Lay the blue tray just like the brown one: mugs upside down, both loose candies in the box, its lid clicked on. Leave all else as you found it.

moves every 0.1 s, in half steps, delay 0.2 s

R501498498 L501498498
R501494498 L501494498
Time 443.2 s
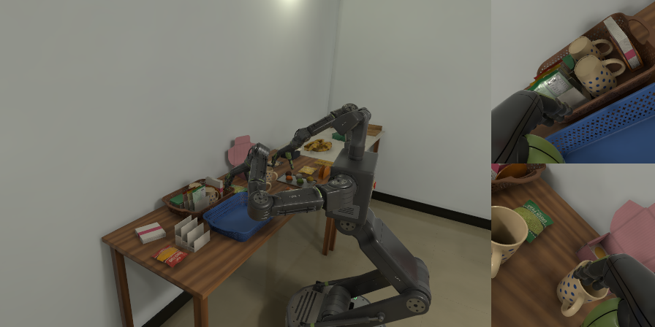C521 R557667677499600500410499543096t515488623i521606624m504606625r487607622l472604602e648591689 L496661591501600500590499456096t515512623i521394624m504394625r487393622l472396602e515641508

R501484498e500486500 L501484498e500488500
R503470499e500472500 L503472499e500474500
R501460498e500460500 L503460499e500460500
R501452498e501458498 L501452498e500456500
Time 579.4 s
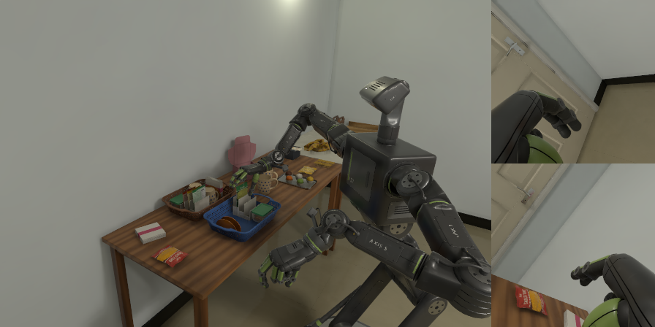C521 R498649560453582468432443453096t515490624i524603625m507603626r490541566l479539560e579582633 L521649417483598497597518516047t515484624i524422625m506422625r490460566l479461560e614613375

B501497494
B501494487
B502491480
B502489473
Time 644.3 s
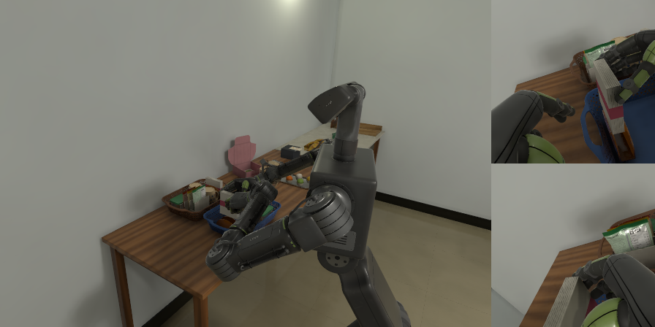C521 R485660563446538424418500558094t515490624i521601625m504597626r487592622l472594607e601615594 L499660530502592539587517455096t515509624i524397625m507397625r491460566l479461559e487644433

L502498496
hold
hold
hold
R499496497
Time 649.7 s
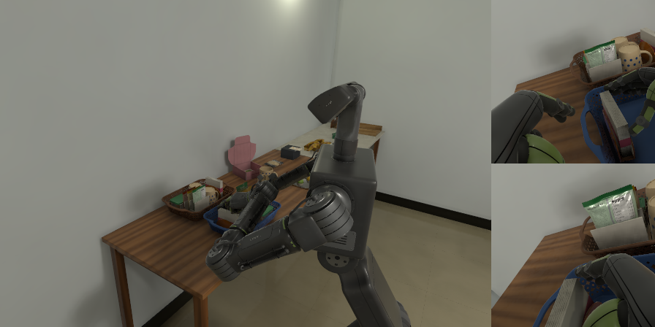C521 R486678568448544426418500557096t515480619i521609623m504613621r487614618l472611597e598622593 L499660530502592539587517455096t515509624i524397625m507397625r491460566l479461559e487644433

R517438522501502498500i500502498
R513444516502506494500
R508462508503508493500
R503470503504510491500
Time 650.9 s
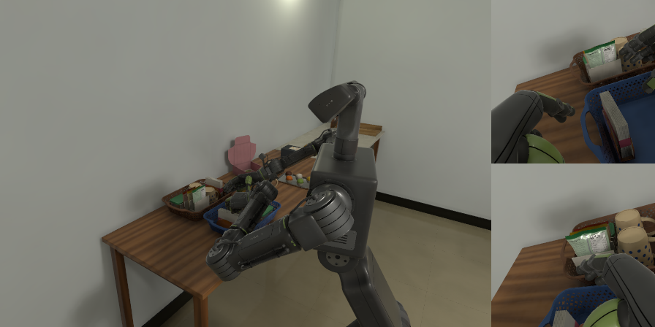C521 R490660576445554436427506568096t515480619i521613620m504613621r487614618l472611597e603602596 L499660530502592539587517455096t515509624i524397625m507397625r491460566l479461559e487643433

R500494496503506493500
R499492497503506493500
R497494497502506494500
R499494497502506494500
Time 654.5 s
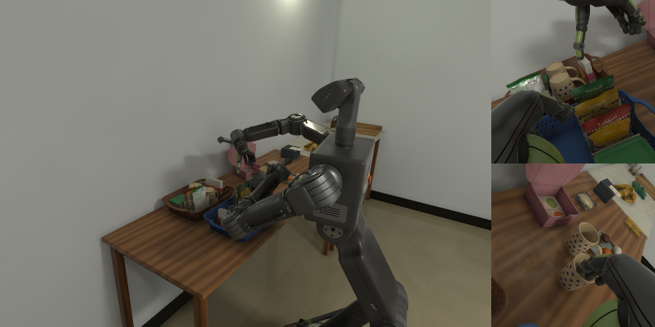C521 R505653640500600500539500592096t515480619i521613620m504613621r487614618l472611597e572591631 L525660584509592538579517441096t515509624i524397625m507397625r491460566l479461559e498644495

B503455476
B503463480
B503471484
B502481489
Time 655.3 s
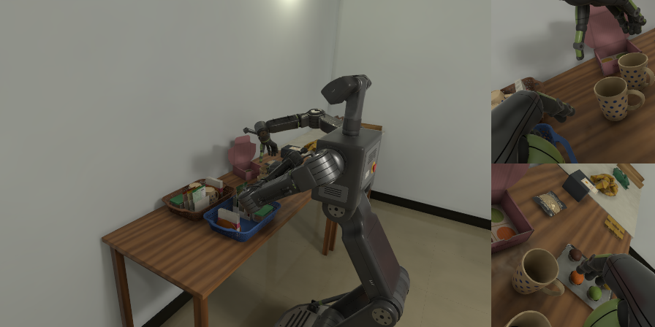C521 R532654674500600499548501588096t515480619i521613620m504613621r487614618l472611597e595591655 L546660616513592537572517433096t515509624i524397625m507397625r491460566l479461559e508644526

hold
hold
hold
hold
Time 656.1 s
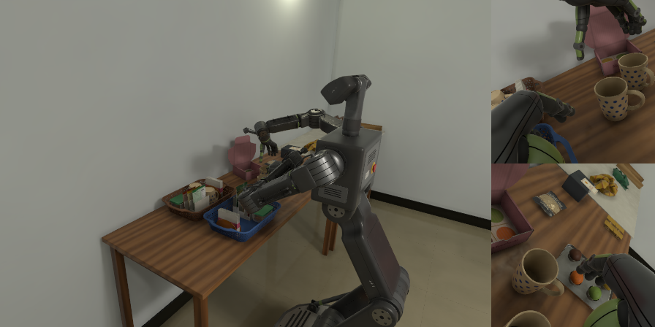C521 R532653674500600500548500588096t515480619i521613620m504613621r487614618l472611597e595591655 L546660616513592537572517433096t515509624i524397625m507397625r491460566l479461559e508644526

Rt500504503i502495503m501496502r500455498l501476510
Rt500507504i502494504m502494504r502431471l505442501
Rm502494503r503440451l507431473
Ri501497501r502470455l505453455
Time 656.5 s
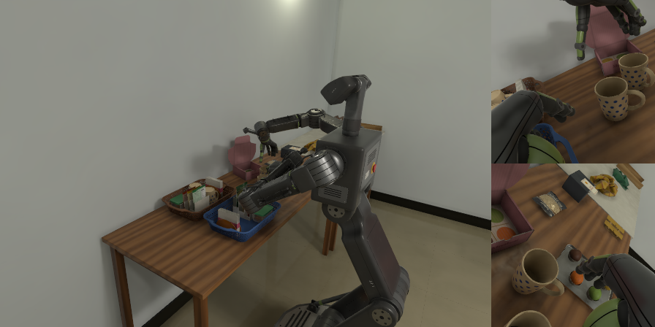C521 R532653674500600500548500588096t515483621i522610622m505611623r487586620l473599604e595591655 L546660616513592537572517433096t515509624i524397625m507397625r491460566l479461559e508644526

Rr501493477l503483463
Rr500499494l501499482
Rr501500498l501500497 Le502492496
R499510491r500500498l500500498
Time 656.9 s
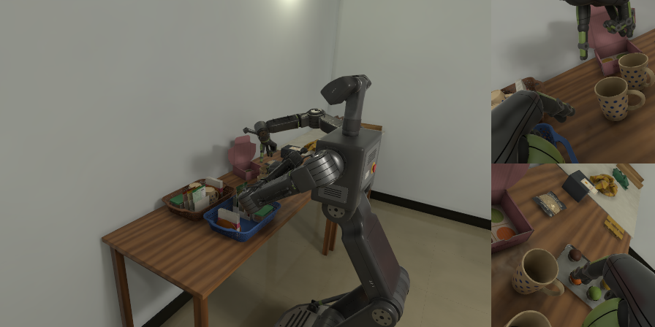C521 R532653674500600500548500588096t515488623i523603625m506607625r490540572l478539566e595591655 L546660616513592537572517433096t515509624i524397625m507397625r491460566l479461559e508644526

R494532482r500500498l500500498 L501498498
R493546480r500500498l500500498
R494540482r500500498
R496526488r500500498l500500499
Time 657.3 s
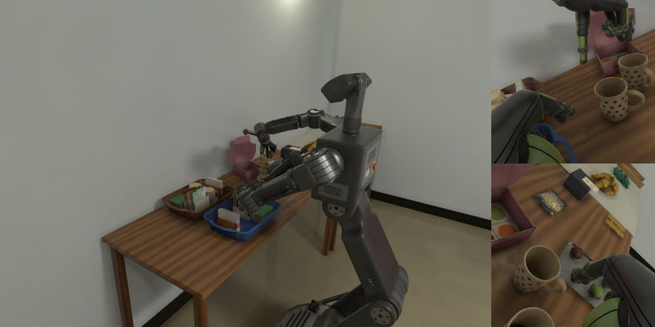C521 R531658672500600500548500588096t515488623i523602626m506606625r490539569l479539561e593594654 L546660616513592537572517433096t515509624i524397625m507397625r491460566l479461559e509643526

R499510493
R502500496r500501499
Rr500501499
hold
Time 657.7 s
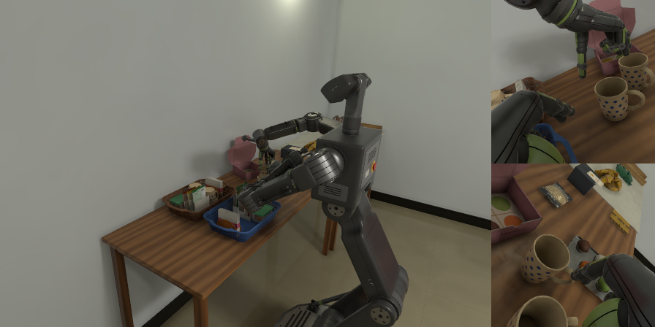C521 R530663670500600500548500588096t515488623i523602626m506606625r490539567l479539560e592596654 L546660616513592537572517433096t515509624i524397625m507397625r491460566l479461559e509643526

hold
R503522499502498501500
R504548502502496501500
R506564502500496500500e491528496
R504564502500496500500
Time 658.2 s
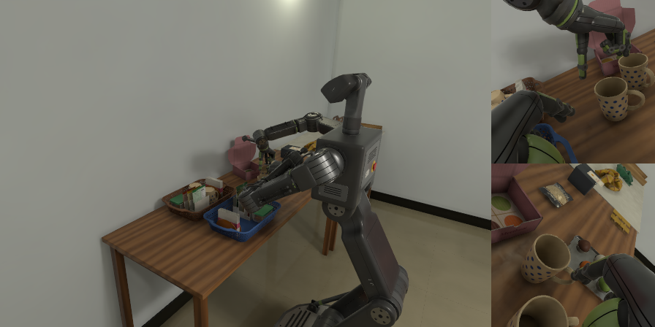C521 R531667670500600500547500588096t515488623i523602626m506606625r490540566l479539559e592599654 L546660616513592537572517433096t515509624i524397625m507397625r491460566l479461559e509643526

R501556498
R502544496
R502534496
R502524496
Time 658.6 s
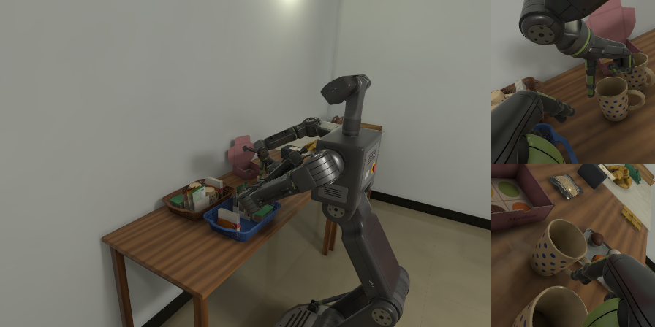C521 R531680671500600500545500589096t515488623i523602626m506606625r490540566l479539559e590605653 L546660616513592537572517433096t515509624i524397625m507397625r491460566l479461559e508644526

R501510498
hold
hold
Rt500509501i500498500m500495500
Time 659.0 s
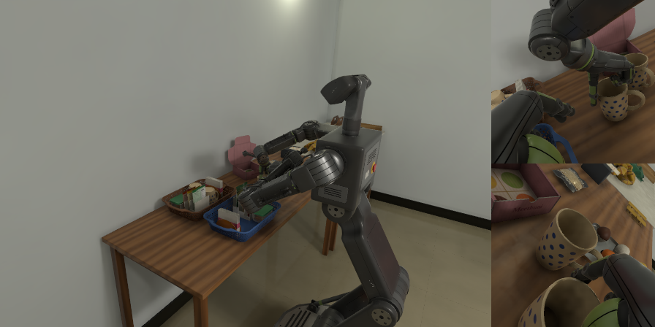C521 R531685671500600500545500589096t515488623i523602626m506606625r490540566l479539559e590607652 L546660616513592537572517433096t515509624i524397625m507397625r491460566l479461559e508644526

hold
Rt500508501m500495500
Rt500501500i501506498m500495500
Rm500495500
Rm500495500
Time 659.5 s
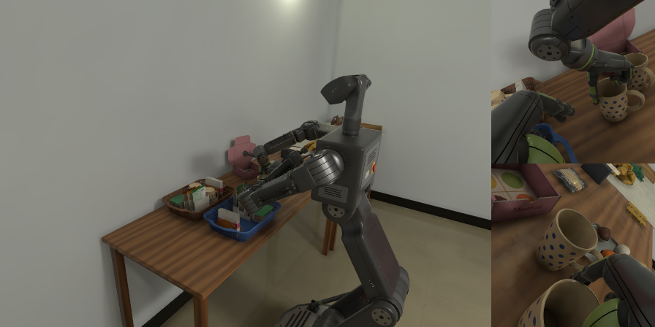C521 R531685671500600500545500589088t515496624i523597627m506601625r490540566l479539559e590607652 L546660616513592537572517433096t515509624i524397625m507397625r491460566l479461559e508644526

Rm500495500
Rm500495500
Rm500495500
Rm500495500
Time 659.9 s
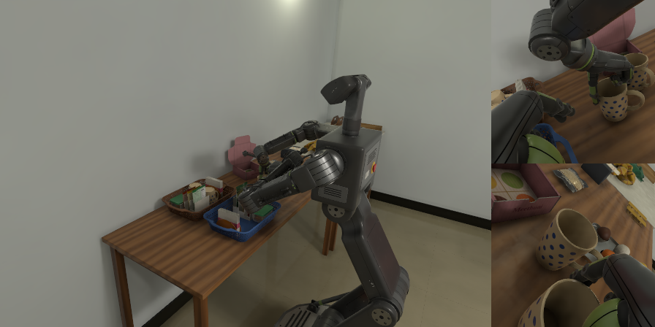C521 R531685671500600500545500589087t515495624i524599626m506595625r490540566l479539559e590607652 L546660616513592537572517433096t515509624i524397625m507397625r491460566l479461559e508644526

Rm500495500
Rm500495500
Rm500495500
Rt500506501i500503499m500498500
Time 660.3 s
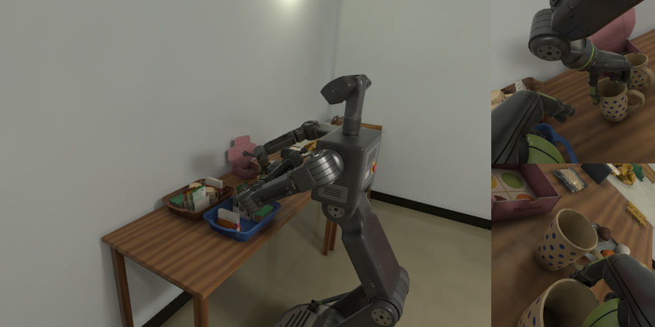C521 R531685671500600500545500589084t515495624i524599626m506589625r490540566l479539559e590607652 L546660616513592537572517433096t515509624i524397625m507397625r491460566l479461559e508644526

Rt500515502i500498501m500495500r500500498l500500498
Rt500525502i499494502m500491499r500500497l501500497
Rt500524501i499492502m500488499
Rm500485497r500500497l501501497
Rr500500497
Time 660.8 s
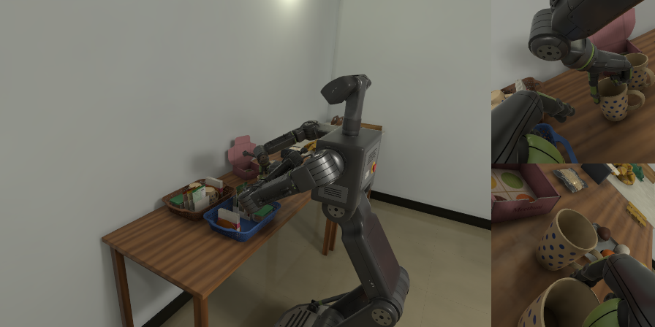C521 R531685671500600500545500589077t516501625i523598627m506590626r490540564l479539557e590607652 L546660616513592537572517433096t515509624i524397625m507397625r491460566l479461559e508644526

Rl501501498
Ri500494501m500485498r500500497l500500498
R499496497 L498496495t500496501i500504500m500504500
R499484497r500501497l500500498 L478490485502498496500t500493501i500502500m500503500
R502468496 L455484473504496491500t500497500i500502500m500503500
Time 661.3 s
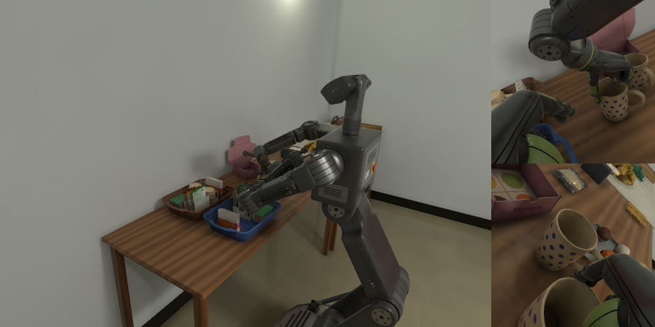C521 R531685671500600500545500589076t516501625i524595627m506589625r490540560l479540554e590607652 L546660616513592537572517433096t515509624i524398626m507397625r491460566l479461559e508644526

R502444496 L432478461507492479500t500494501i500502500m500503500
R498426495497500501500i500497501r500501498l500501499 L417474450510490465500t500502500i500501500m500501500e462498404
R494408484491500507500 L408472445514486456500t500502500e465498390
R489400469480498516500 L408472445515484452500e476498391
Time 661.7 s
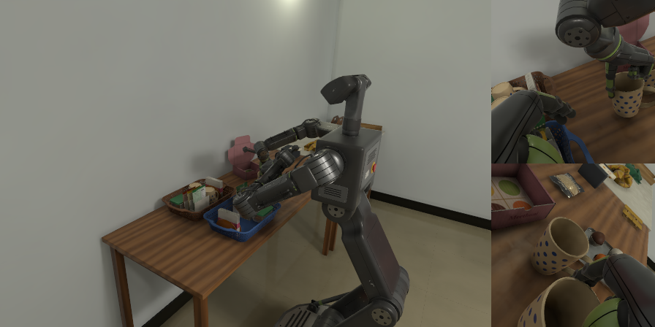C521 R531677671500600500545500589076t516501625i524595627m506589625r490541558l479540552e591604653 L535657610522589541577511437087t515503625i523401626m507401625r491460566l479461559e504644517

R482404456468498526500 L412474446514482452500e485496394
R477412445457498532500t499520500i499494501r499501499l500501499 L411474448514482452500e491490401
R470422436453496535500 L411476448514484452500
R465432427452496537500 L411476448514484450500
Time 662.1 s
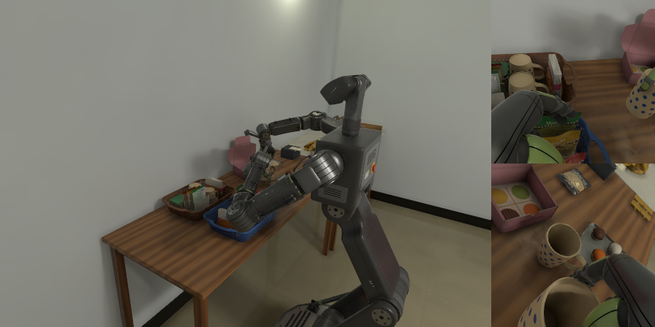C521 R526655661482596478542528587077t516501625i524597627m506589625r490542557l478541551e600594657 L514650598547569555584485448090t515506625i523401626m507401625r491460566l479461559e498643489

R462444419454496537500e521500507 L415476450516482450500
R459454416454496537500 L420478454516482450500
R459464411452496537500 L427480457515482448500
R459476411451496536500 L435482462515482448500
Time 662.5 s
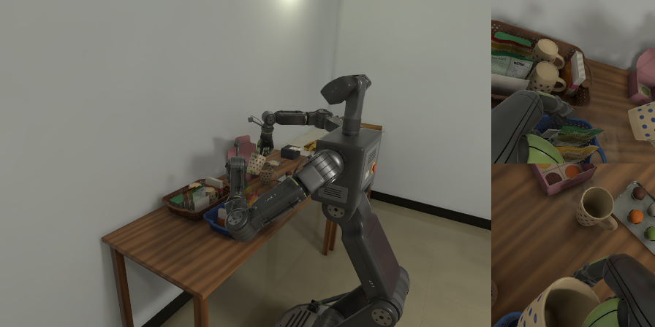C521 R517642644460575447526564572076t515502625i523595627m506589625r490542556l478542551e606594659 L495644588560542569580459456090t515506625i523401626m507401625r491460566l479461559e499640472

R459488411450496538500 L446486469514484450500
R459498416452496538500 L457488478514484452500
R465508423452496538500 L472490489512486462500
R468514431452496537500e511568494 L486492498509490473500
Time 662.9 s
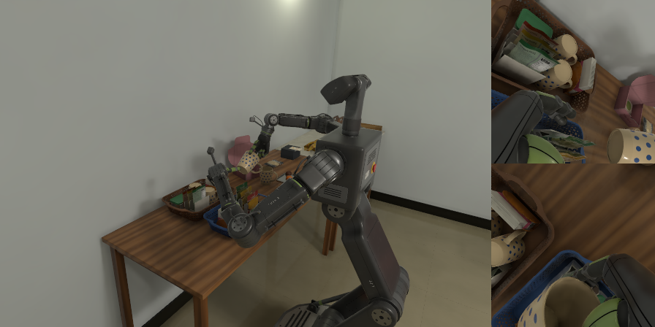C521 R508637626447544427506587548075t515502625i523595627m506590625r490542556l478542551e608600659 L483641582561514578567438459090t515506625i523401626m507401625r491460566l479461559e501641467

R475518446459498531500e506560492 L497494501504496484500
R482516460470498525500 L502496501
R491510479484500513500
R499504491494500504500 L503498499
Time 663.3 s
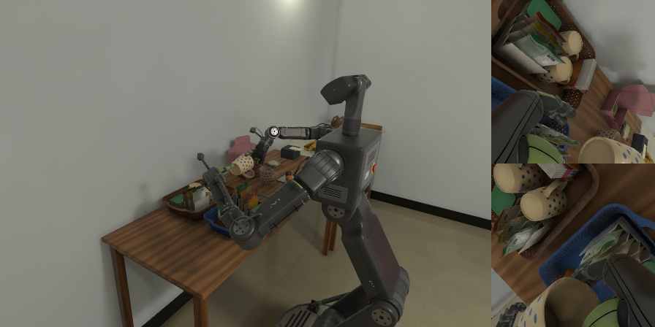C521 R501638612443503418481597517075t515502625i523595627m506590625r490542556l478542551e610616658 L480639582557500582558429460090t515506625i523401626m507401625r491460566l479461559e502643467

hold
hold
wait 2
R502500501
L504498502
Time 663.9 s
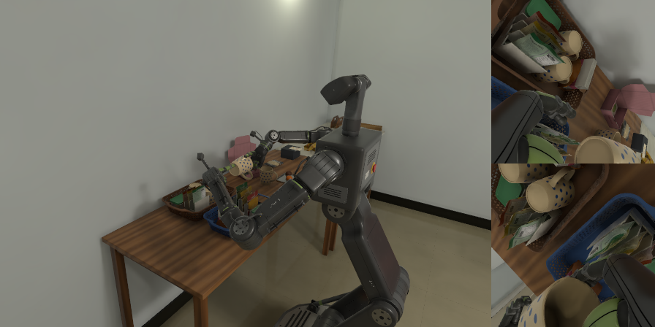C521 R501639611443500418479597515075t515502625i523595627m506590625r490542556l478542551e610617657 L480639582557500582558429460090t515506625i523401625m507401625r491460566l479461559e502643467

hold
hold
hold
L514498514499500502500e500494511
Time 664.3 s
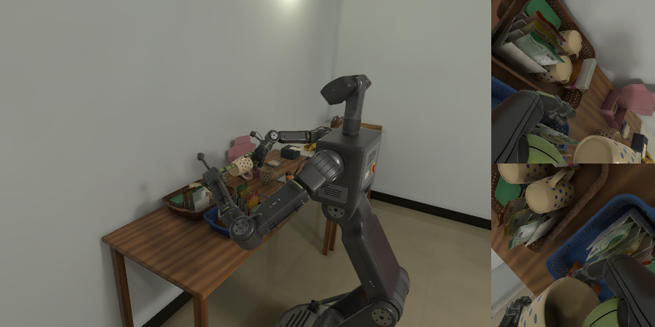C521 R501639612443500418479597515075t515502625i523595627m506590625r490542556l478542551e610617657 L480639582557500582558429460090t515506625i523401625m507401625r491460566l479461559e502643467

Rt498519500i501496501r500501500 L525500530497500503500e497496523
L529500536495500502500
R504502500 L526504532
L523498529
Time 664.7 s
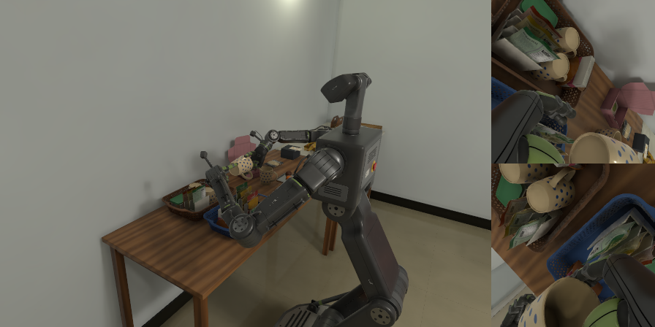C521 R500639612443500418479597515076t515502625i524596627m506590625r490543556l478542551e610616657 L483639586557502582559429461090t515506625i523401625m507401625r491460566l479461559e502642469

L522498524
Rt501520500i499495501 L521498524
L518498520
L510498513
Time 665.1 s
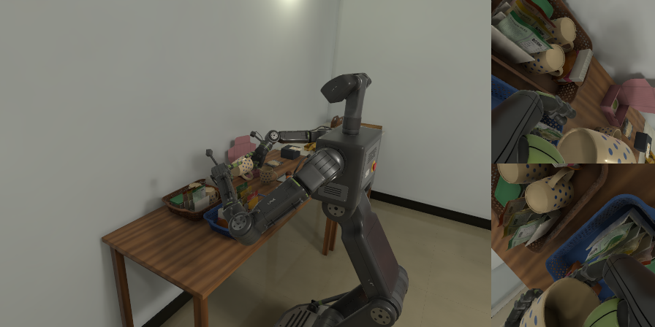C521 R501640612443500418479597515076t513501625i524596627m506590625r490543556l478542551e610616657 L488640593557503582559429461090t515506625i523401625m507401625r491460566l479461559e501644475

hold
hold
Rt502519500i499495501
hold
hold
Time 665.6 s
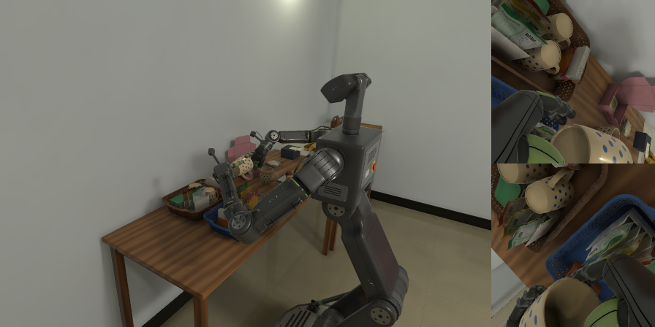C521 R501640612443500418479597515076t514501625i524596627m506589625r490543556l478542551e610616657 L490640595557503582559429462090t515506625i523401625m507401625r491460566l479461559e501644477

Lt500496500i500505500m500505500
hold
hold
Lt500497500i500504500m500505500
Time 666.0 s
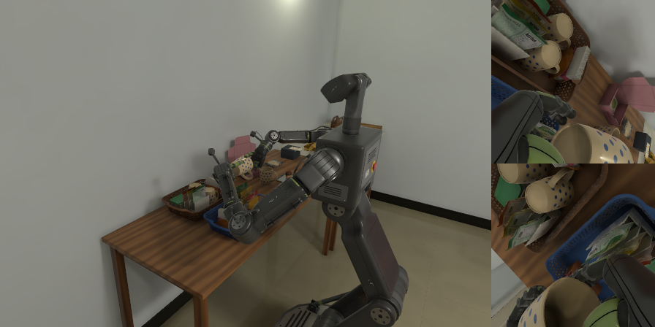C521 R501640612443500418479597515076t515501625i524596627m506589625r490543556l478542551e610616657 L490640595557503582559429462088t515505625i523402626m507402625r491460566l479461559e501644477

Lt500497500i500504500m500505500
Lt500497500i500504500m500505500
Lt500497500i500504500m500505500
Lt500497500i500504500m500505500
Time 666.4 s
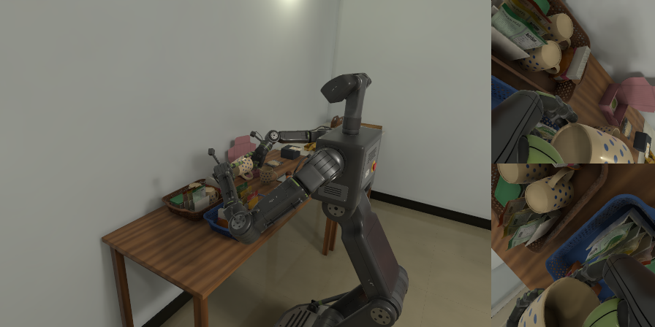C521 R501640612443500418479597515076t515501625i524596627m506589625r490543556l478542551e610616657 L490640595557503582559429462074t515499625i523410626m507410625r491460566l479461559e501644477

Li500504500m500505500
Lt500497500i500504500m499500500
Li500504500m500499500
Lt500497500i500504500
Lt500497500i501500500
Li500499500
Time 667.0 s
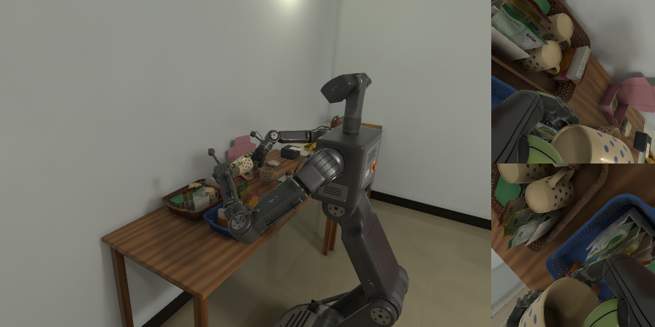C521 R501639612443500418479597515076t515501625i524596627m506589625r490543556l478542551e610617657 L489640595557503582559429462065t515494625i523416626m506412625r491460566l479461559e501644477

Lt500497500i500499500
hold
Lt500497500
Lt500501500m500501500
Lt500493500i500505500m500505500r499500499l500500499
Lt501484499i499509500m500509499r500500497l501500497
Lt501478497i499511499m500511498
Lr500500497
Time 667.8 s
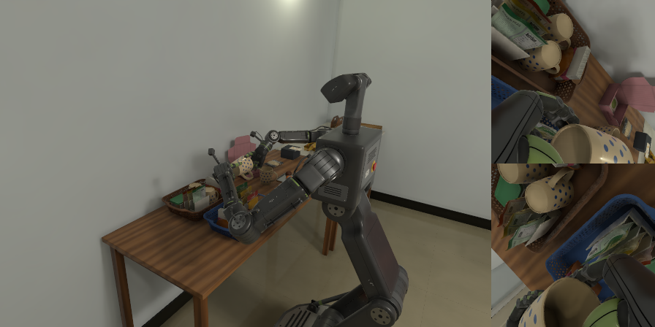C521 R501639612443500418479597515076t515501625i524596627m506589625r490543556l478542551e610617657 L489640595557503582559429462061t515491625i524416626m506413626r490460565l479461558e501644477

Lt501478497i499512499m500512498r500500497l501500497
hold
Lr500500497
Lr500500497l500500498
hold
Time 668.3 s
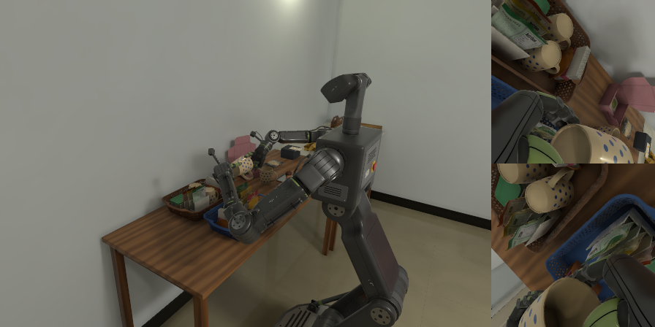C521 R501639612443500418479597515076t515501625i524596627m506589625r490543556l478542551e610616657 L490640595557503582559429462060t515490625i523416625m506414625r491460560l480461554e501644477

Rt500510501i500497501m500492500
Rt499500500i500499500m500499500 Lr499499498l500499499
Rt500498500i500502500m500502500
Rt500497500m500504500
Rt500493500i500504499m500513500r500499502l500499501 Lr500498499l500499499
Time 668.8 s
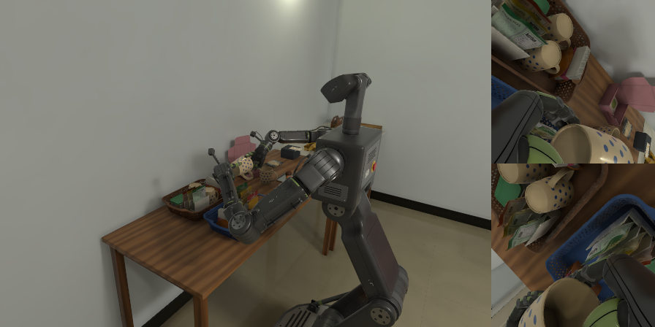C521 R501640612443500418479597515079t515499625i524597627m506590626r490543556l478542551e610616657 L490640595557503582559429461060t515490625i524416625m506414625r490460557l479460552e501644477

Rt500493499i500506498m500513499r500500504l501497503
Rt500495499i500506498m500508499r500499505l500499504
Rr500497505l500499503
Ri500505498r500497504l501499506
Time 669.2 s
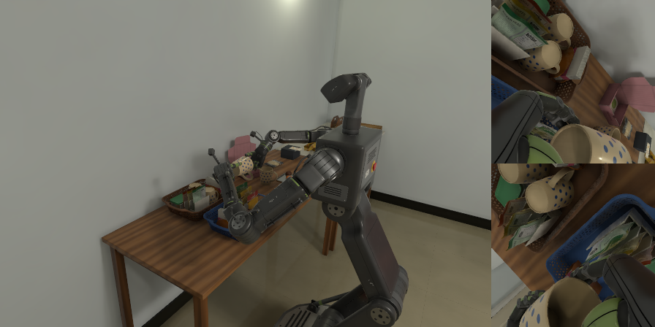C521 R501639612443500418479597515095t515492624i524601626m506603625r490543560l478540553e610616657 L490640595557503582559429462060t515490624i524416625m506414625r490458556l478459551e501644477

Rr500498503
Rr500500502
Ri500504499r500500502
hold
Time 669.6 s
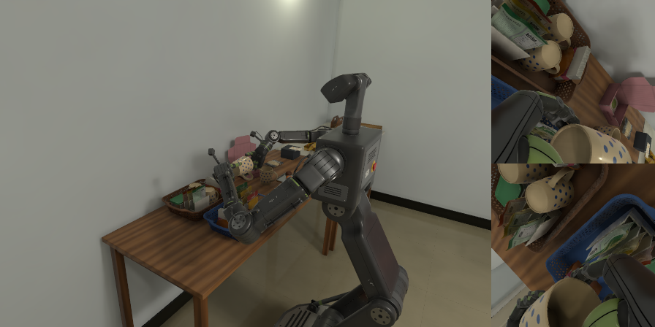C521 R501639612443500418479597515096t515491624i524602625m506603625r490540564l479539559e610617657 L490640595557503582559429462060t515490624i524416625m506414625r490458556l478459551e501644477

R510498508r500500502 L500496494
R521498528 L494496484
R534498544i500498501 L488498476498500504500
R539496553i500496501 L489498469494504508500
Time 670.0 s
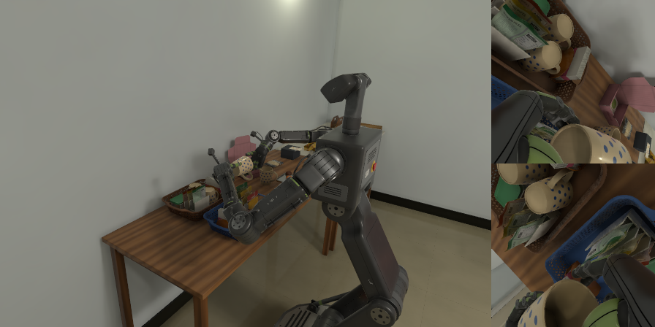C521 R503640614443500418479597515096t515491624i524606624m506603625r490540566l479539559e612617657 L489640594557503582559429462060t515490624i524416625m506414625r490458556l478459551e501644475

R543496557512496498500 L495496465488508519500
R548498561528490494500i500499500 L504496465480516533500
R550498557542486492500 L515500465474520541500
R547498550551484491500 L522502468471522544500
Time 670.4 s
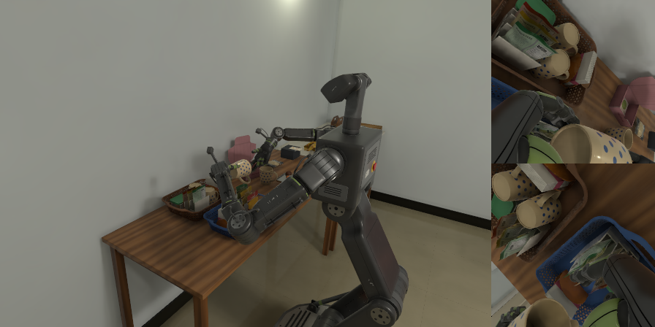C521 R512640627446509416480595523094t515491624i523598627m506603625r490540566l479539559e620614659 L487641587561519577566434464060t515490624i524416625m506414625r490458556l478459551e499639471

R543500542556482491500 L527504470470522546500
R545500538556482491500 L534504471472522547500
R546502536557482489500e511462505 L539506473472522547500
R546502536557484489500 L541508474470522546500
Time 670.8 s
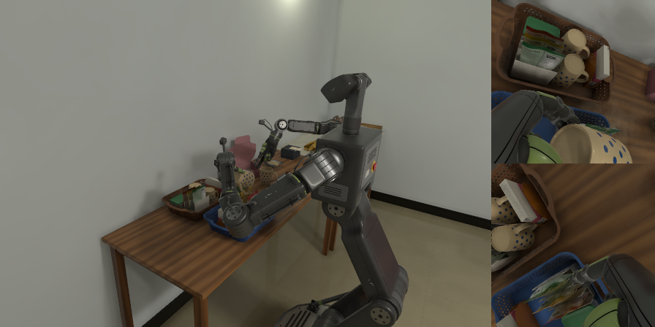C521 R522642637458545421481580556094t515491624i523598627m506603625r490540566l479539559e624606661 L493643580559554559580452464060t515490624i524416625m506414625r490458556l478459551e495632470

R545504534556482491500 L543510475470522546500
R545506532556482491500 L545512475470522546500
R542504528557482489500 L545512480471520544500
R541506526557482489500 L544512482471522544500
